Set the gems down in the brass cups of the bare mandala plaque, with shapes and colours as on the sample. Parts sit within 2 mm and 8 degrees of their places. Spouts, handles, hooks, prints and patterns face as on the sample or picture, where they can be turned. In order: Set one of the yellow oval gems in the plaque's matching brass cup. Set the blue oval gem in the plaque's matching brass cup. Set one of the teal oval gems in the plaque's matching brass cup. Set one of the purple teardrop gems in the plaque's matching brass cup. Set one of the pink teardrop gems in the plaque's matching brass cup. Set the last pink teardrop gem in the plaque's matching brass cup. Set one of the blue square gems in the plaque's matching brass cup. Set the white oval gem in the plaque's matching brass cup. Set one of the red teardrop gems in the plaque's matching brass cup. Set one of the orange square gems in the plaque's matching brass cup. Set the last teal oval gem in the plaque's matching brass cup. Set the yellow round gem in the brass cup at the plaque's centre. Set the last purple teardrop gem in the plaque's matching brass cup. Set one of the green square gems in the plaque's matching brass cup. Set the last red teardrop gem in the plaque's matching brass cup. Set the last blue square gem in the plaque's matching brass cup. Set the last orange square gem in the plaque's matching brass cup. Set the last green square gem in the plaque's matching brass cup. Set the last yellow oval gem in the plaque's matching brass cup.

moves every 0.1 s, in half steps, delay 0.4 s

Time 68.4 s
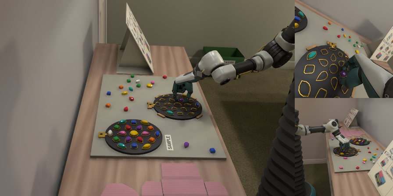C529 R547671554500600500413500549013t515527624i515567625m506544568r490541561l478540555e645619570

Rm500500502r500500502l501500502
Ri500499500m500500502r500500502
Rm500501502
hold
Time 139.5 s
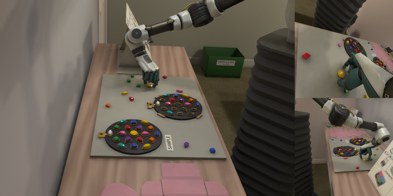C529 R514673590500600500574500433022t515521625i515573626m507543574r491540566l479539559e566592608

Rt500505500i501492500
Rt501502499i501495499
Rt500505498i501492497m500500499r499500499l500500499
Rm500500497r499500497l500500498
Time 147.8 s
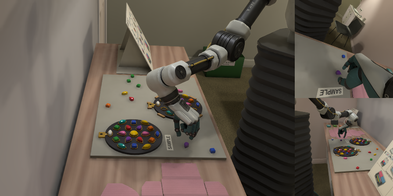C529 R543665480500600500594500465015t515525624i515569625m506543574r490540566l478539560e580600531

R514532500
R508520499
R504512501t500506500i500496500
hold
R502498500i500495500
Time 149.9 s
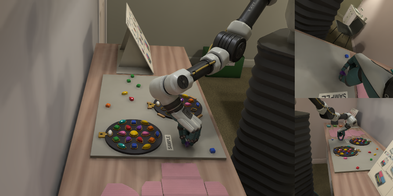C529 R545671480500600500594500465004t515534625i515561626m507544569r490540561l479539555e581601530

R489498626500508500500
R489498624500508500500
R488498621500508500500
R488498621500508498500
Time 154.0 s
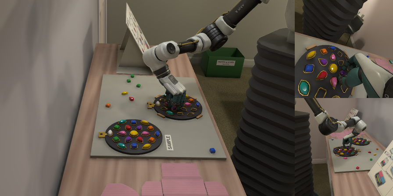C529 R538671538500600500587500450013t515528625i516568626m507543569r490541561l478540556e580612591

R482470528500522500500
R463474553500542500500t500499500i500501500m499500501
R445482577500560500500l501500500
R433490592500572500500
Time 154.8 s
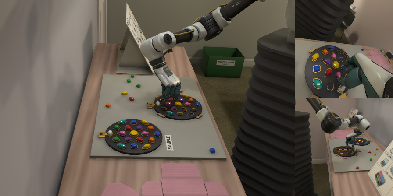C529 R532666548500600500572500430014t515526625i515568626m506543574r490540566l478539559e576603606

R429496595500576502500
R433496590500572502500
R444496573500562502500
R458496555500546502500
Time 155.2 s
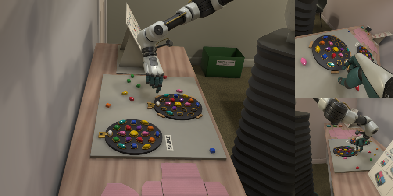C529 R518665567501600501526500403015t515526625i515568626m506543574r490540566l479539559e571583624

R475496535500530500500
R487496520500518500500
R495496509
R500496502502504500500
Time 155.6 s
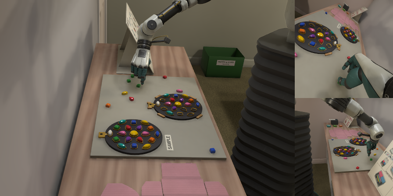C529 R504665585500600500478500402015t515526625i515568626m506543574r490540566l479539559e569569629

hold
R502496498
hold
hold
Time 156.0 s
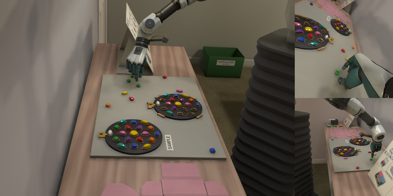C529 R500665590501600500463500407015t515526625i515568626m506543574r490540566l479539559e568567630

hold
R505510491
R506526485
R506536485
R504532488500500502500
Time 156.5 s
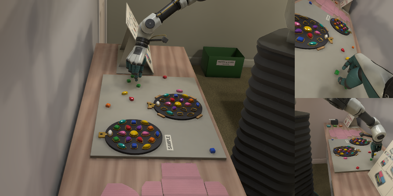C529 R500665591501600500462500407015t515526625i515568626m506543574r490540566l479539559e568567630

R503522494
R503512496
R502502498
hold
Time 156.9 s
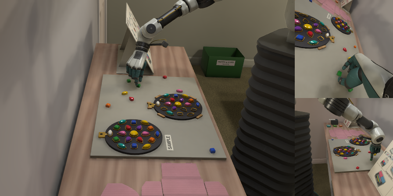C529 R501670589501600500462500407015t515526625i515568626m506543574r490540566l479539559e571575629

Rt501507500i500495500
R502498498
Ri500494500
Rt500506500i501492500
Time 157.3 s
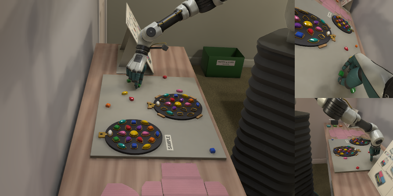C529 R501673588500600500463500407015t515526625i515568626m506543574r490540566l479539559e572580627

Rt500505499i501492499
Rt499505500i501491499
Rt500502499i501493498
Rt500505498i501490497m500500499r500501498l500500499
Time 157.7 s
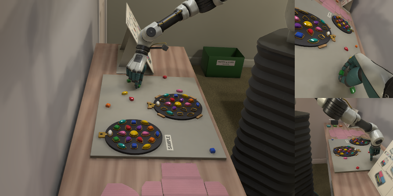C529 R501673588500600500463500407007t516532625i515565626m506543574r490540566l479539559e572580627

Rm500500497r500500497l500500498
R504490501t501507498i501491498l500500497
R504480499m500500497r500500497
R512464485m500500497l500501498
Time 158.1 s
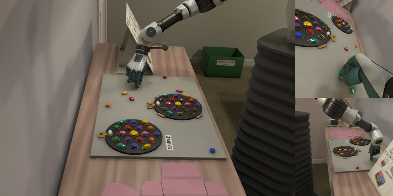C529 R501673588500600500463500407004t515534625i515563627m506543574r490540566l479539559e572580627

R522456469500502500500
R543462447500504500500i501493498m500500498r499501499l500501498
R558478429500506500500
R560490425500508500500
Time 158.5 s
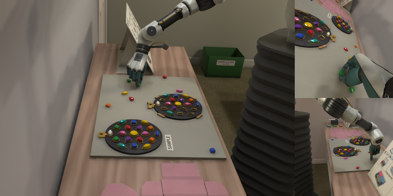C529 R501671588500600500462500407004t515533625i515561626m506543571r491540562l479539557e572578628

R554494431
R553496435498506500500
R554496431498506500500
R556498431500508500500
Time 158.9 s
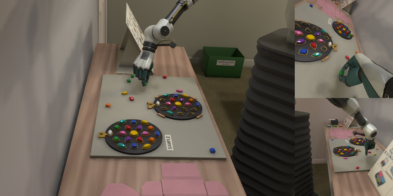C529 R509666577500600500460500408004t515533625i515561626m506544569r490541561l478540555e569565632

R553500433500508500500
R542504445
R527510463500502502500
R513512482
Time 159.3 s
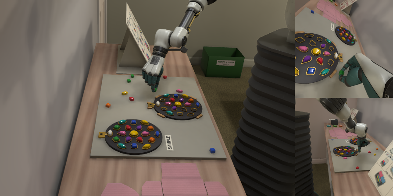C529 R520665564500600499456500410004t515533625i515561626m506544569r490541561l478540555e575572634

R505508493
R501504496
hold
hold
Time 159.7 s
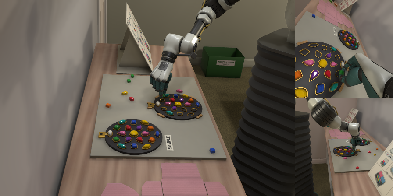C529 R527667555500600500453500412004t515533625i515561626m506544569r490541561l478540555e586587633

hold
R502502500500502500500
R502508500500504498500
R502512500
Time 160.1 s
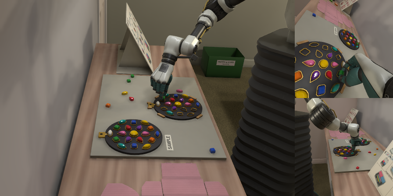C529 R527668555500600500453499411004t515533625i515561626m506544569r490541561l478540555e588591631

R502510498
R502506498
R500502498
R500502500502500500500
hold
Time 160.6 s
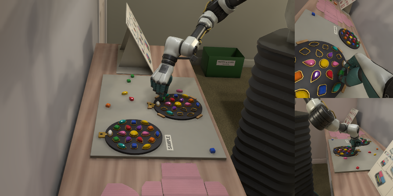C529 R527670555500600499452500412004t515533625i515561626m506544569r490541561l478540555e589592631

hold
R500498498500500500500
hold
hold
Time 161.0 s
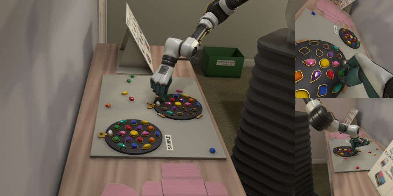C529 R527671555500600500452500412004t515533625i515561626m506544569r490541561l478540555e590594630

hold
hold
R500498498
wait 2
Rt502507498i501494498m500500499r500501499
R502498498t501503499i500497499
R502500498t499500500i500501500m500500501r500500501
R502500498t499498500i499502500m500500501r500499501
R502500498t500496500i500504500
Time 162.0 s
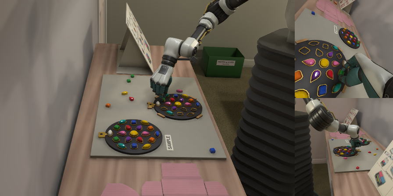C529 R527671555500600500452500412004t515533625i515561626m506544569r490541561l478540555e590593630

Rt500493500i500507500m500500501r500500501l500500501
Ri500506499m500500502r500500502l501499503
Rt500497499m500499503l500499504
Rm500499503r500500502l501499503
